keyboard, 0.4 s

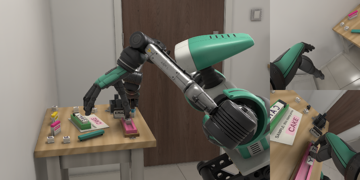R -49 464 1406, -1 100 1, -15 -1 99, 9, tips 16 30 124, 16 63 126, 7 45 63, -10 43 56, -22 41 51. L -88 302 989, 0 100 -1, 100 0 4, 96, tips 15 12 123, 21 -106 124, 4 -106 125, -13 -107 122, -28 -104 102. Camera 501, -1 24 97, 100 3 0

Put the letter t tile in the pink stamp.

R> d2 r1 s15 x9 thumb -1 -11 4 index -1 10 4
